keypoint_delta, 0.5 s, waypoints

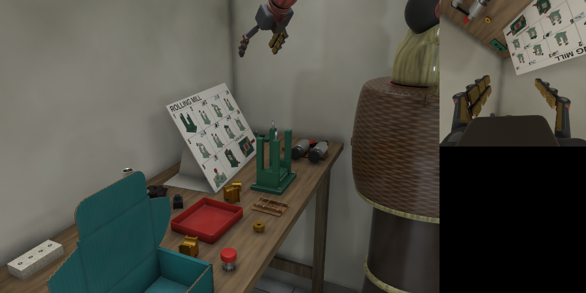R 119 89 1182, -25 67 70, -91 8 -40, 106. Camera 490, -2 33 94, 100 5 0

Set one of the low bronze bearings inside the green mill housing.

R477535445390569384510507440
